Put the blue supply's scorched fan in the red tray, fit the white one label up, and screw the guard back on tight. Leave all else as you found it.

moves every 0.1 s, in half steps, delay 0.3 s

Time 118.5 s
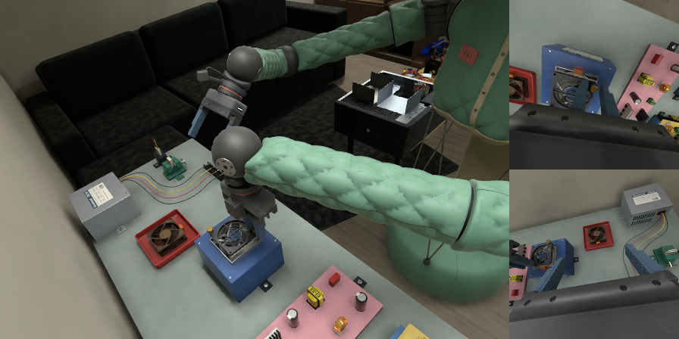C541 R454614410443564449434500575108e516626551 L483638357500600500575500434022e602593312

L503496501500390500500
L501496502500390500500
L503498501500390500500
L501496502500388500500
L501496502500388500500
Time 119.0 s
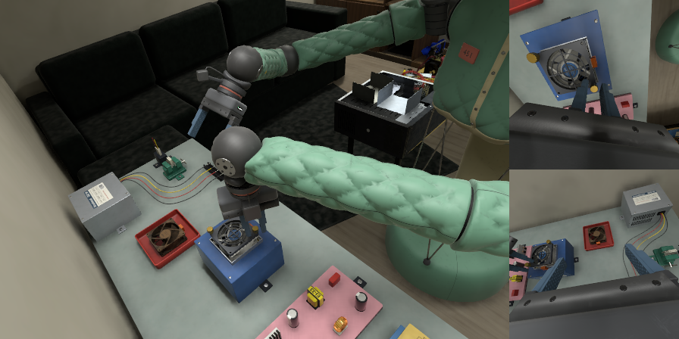C541 R454614410443564449434500575108e517625551 L483638357500600500598500521022e602593312

L503496503498388501500
L503496503498392501500e486502509
L503496501500390500500
L501496502500388500500
L501496502500388500500
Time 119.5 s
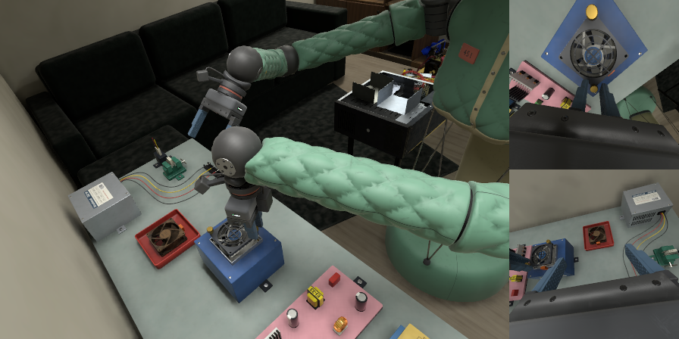C541 R454614410443564449434500575108e517626551 L483638358500600500524500597022e602595312

L501496502500388500500
L503496501500386500500
L503498501500388500500
L503498501500390500500e486502509
L503496501500390500500
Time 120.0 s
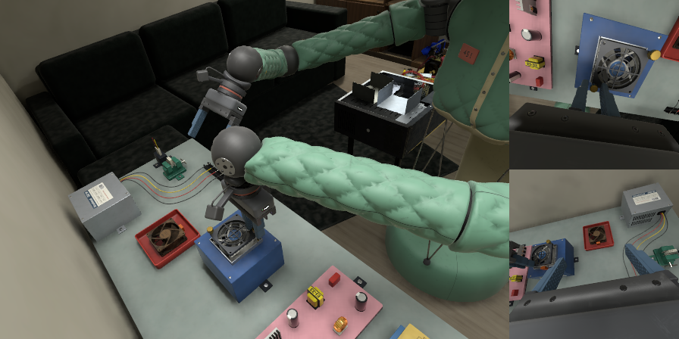C541 R454614410443564449434500575108e517626551 L483638358500600500430500571022e601595312

L501494502500388500500
L501496502500388500500
L503498501500390500500
L503498501500398500500
L503496501500434500500
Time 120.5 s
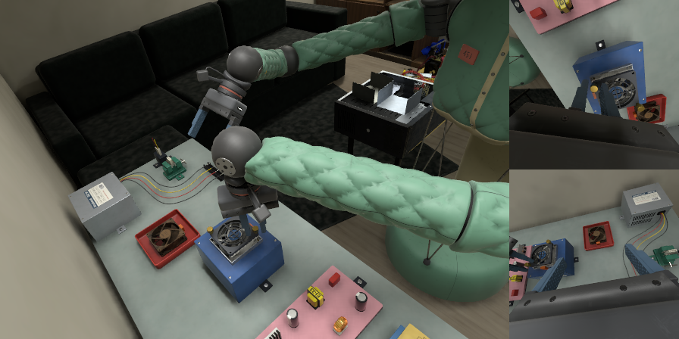C541 R454614410443564449434500575108e516626551 L483638358500600500403500476022e602594312

L501496502500476500500
hold
L501496504500500500478
hold
L503496501
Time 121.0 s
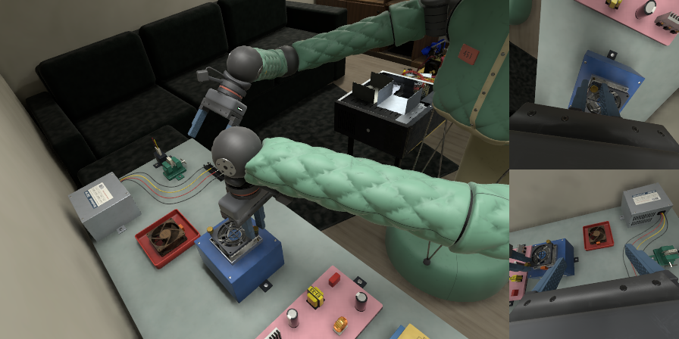C541 R454614410443564449434500575108e516626551 L483638357500600500433500426022e602595312

hold
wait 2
L503498501500508500500
L503498501500544500500
L503498501500586500500
L503498501498608501500
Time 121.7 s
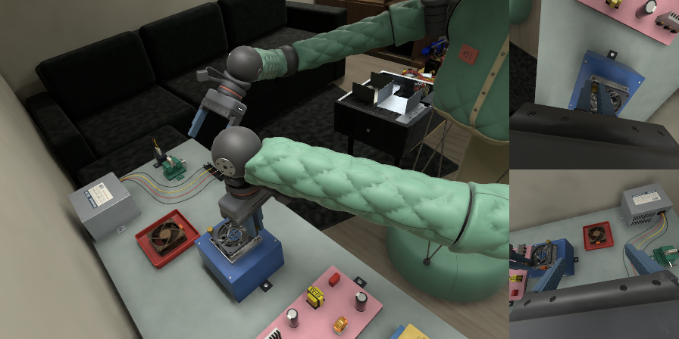C541 R454614410443564449434500575108e516626551 L483638358500600500433500426012e601595312

L503498501498610501500
L503498501500610500500
L503498501500612500500
L503498501500610500500
L503498501500610500500e488500509
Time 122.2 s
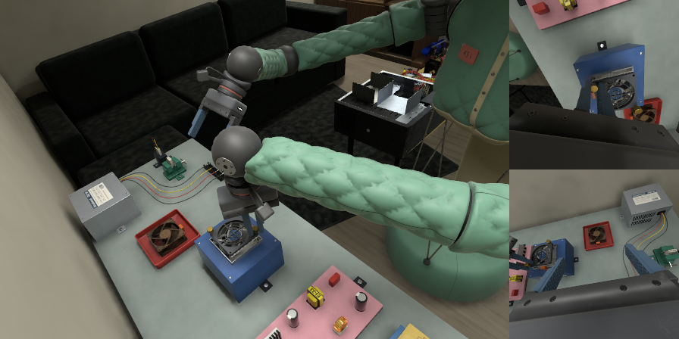C541 R454614410443564449434500575108e516626551 L483638358500600500402500480012e601595312

L501498502500610500500
L501498502500610500500
L501498502500612500500
L501498502500612500500
L501498502500612500500
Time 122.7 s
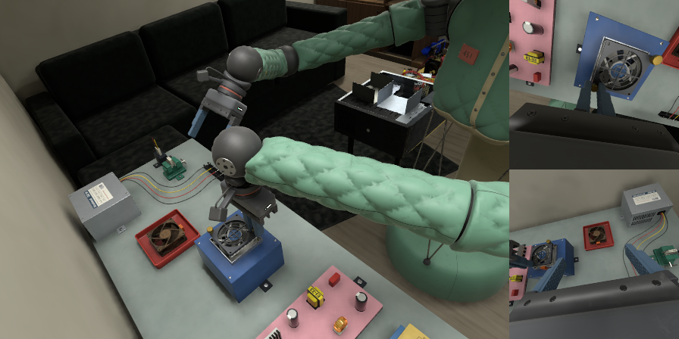C541 R454614410443564449434500575108e516626551 L483638358500600500439500579012e602594312

L501498502500610500500
L501498502500614500500
L501498502500610500500
L501498504500610500500
L501498504500610500500e486502509
